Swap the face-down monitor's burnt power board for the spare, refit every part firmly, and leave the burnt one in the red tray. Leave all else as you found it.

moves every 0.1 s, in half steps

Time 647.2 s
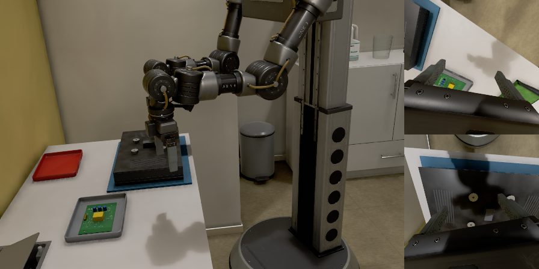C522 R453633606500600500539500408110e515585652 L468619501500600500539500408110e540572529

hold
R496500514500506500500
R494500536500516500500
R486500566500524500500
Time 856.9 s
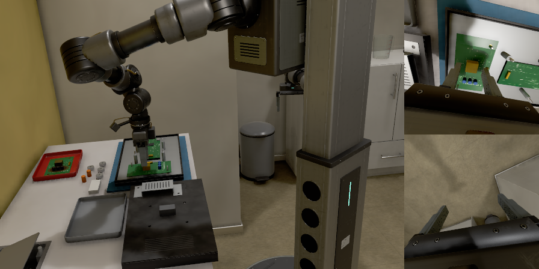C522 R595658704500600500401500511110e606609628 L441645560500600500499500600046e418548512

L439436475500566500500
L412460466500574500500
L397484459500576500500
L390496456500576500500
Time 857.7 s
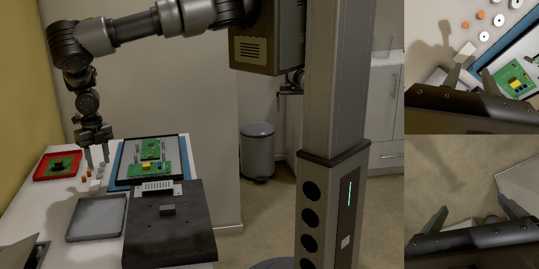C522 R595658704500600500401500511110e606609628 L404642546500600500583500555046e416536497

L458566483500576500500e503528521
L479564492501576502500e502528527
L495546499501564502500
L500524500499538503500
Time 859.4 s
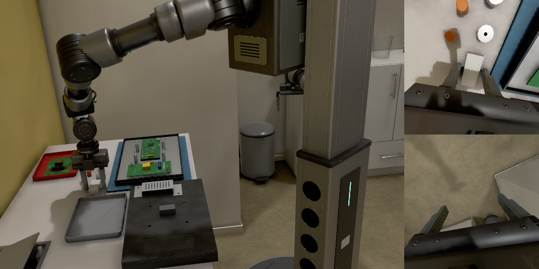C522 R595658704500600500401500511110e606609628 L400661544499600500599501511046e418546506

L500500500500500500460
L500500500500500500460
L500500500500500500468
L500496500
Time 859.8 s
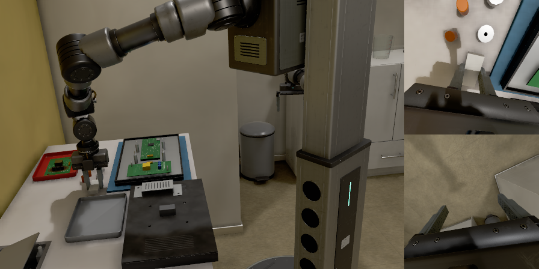C522 R595658704500600500401500511110e606609628 L400661544499600500599501511030e418546506

L500478500
L500454500
L504426502
L510410506
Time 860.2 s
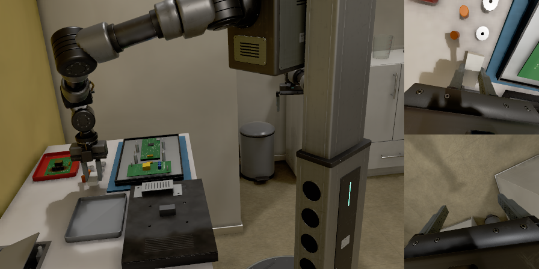C522 R595658704500600500401500511110e606609628 L401651544499600500599501511030e417541502

L529410522
L551426540499500498500
L571456558
L581480566
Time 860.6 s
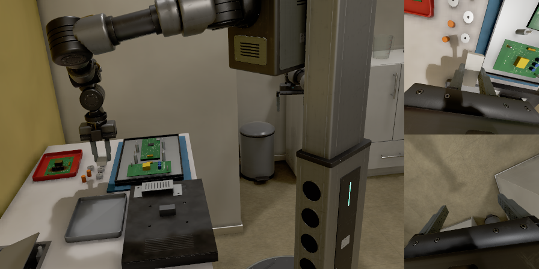C522 R595658704500600500401500511110e606609628 L411638552499600500599501511030e416534501

L588496571e496506560
L589500568e498508568
L590500570
L589500568
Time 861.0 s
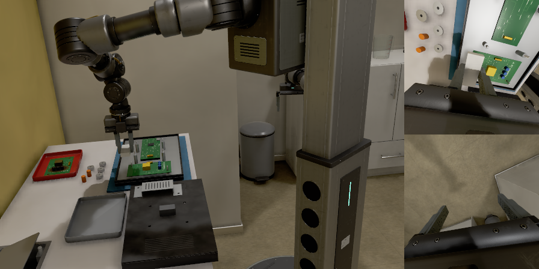C522 R595658704500600500401500511110e606609628 L428638566500600500599500511030e415536514

L581500563
L570500556
L557498545
L544500535
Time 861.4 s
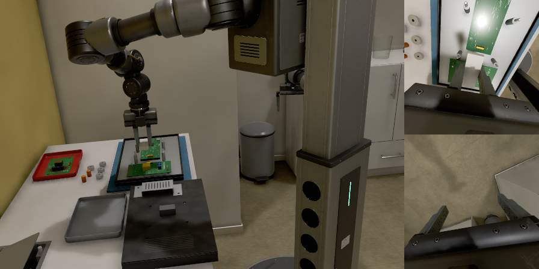C522 R595658704500600500401500511110e606609628 L441638576500600500599500511030e417539527

L525500518
hold
L503500501
L500500500
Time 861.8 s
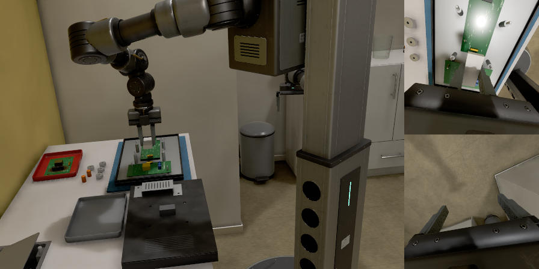C522 R595658704500600500401500511110e606609628 L443638578500600500599500511030e418540531

hold
L500512500
L500532500
L499550498500502500500
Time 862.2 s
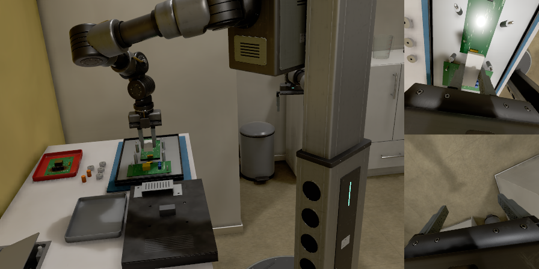C522 R595658704500600500401500511110e606609628 L443642578500600500599500510030e418542531

L499554498
L500546500502502499500
L501534502
L500522500
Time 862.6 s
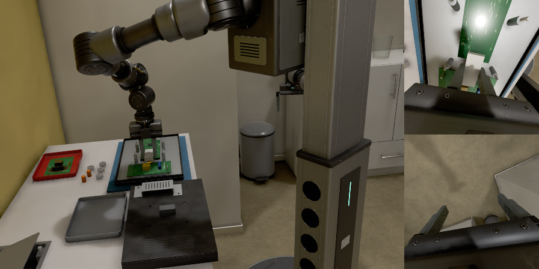C522 R595658704500600500401500511110e606609628 L443650578500600500600500509030e420547531

hold
hold
hold
L500500500
L500504500
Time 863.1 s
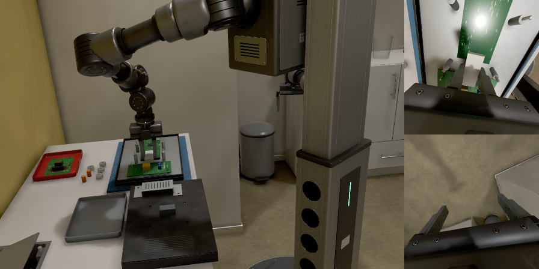C522 R595658704500600500401500511110e606609628 L443651578500600500600500509030e420548531

L500508500
L500512500
L500512500
L500512500e502502508
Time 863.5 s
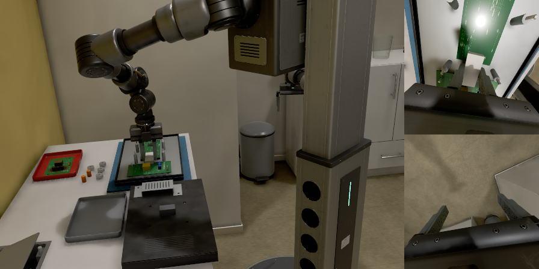C522 R595658704500600500401500511110e606609628 L443653578500600500600500510030e421549532

L500514500
L502518499
L502522499
L502528499
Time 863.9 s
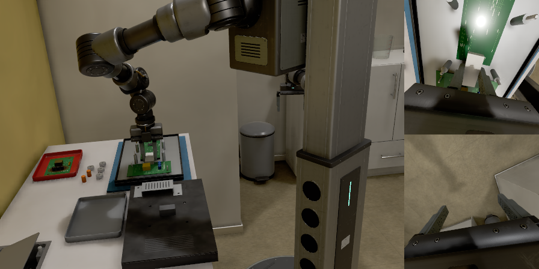C522 R595658704500600500401500511110e606609628 L443653578500600500600500510030e421549532

L498502501
hold
hold
hold
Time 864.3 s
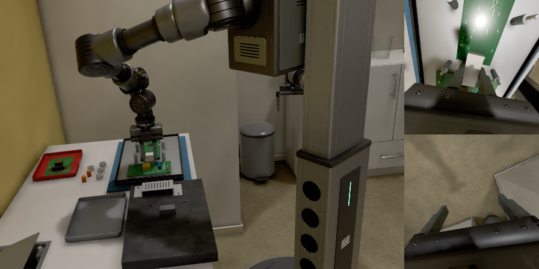C522 R595658704500600500401500511110e606609628 L443653578500600500600500510030e421549532

hold
hold
L500502500
L500500500
L500498500
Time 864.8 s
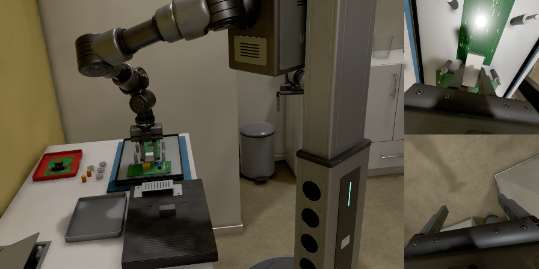C522 R595658704500600500401500511110e606609628 L443653578500600500600500510030e421549532

hold
L500496500
hold
hold
hold
L500500500
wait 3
L500500500500500500516
